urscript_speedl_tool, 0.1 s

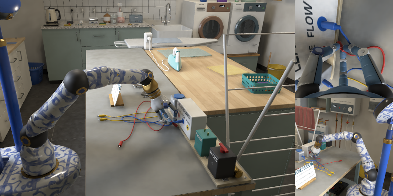R 120 607 1088, 49 87 -8, -85 50 16, 7, tips 0 -20 147, 8 1 145, -7 1 145. Base. Camera 634, 1 41 91, 100 -2 0

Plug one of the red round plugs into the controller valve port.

speedl(in_tool([0.001, -0.013, -0.053, 0.00, 0.00, 0.00]), a=5)
rq_move(244)
set_thumb([0.000, 0.000, 0.000])
set_index([0.000, 0.000, 0.000])
set_middle([0.000, 0.000, 0.000])
set_base([0.000, 0.000, 0.00])
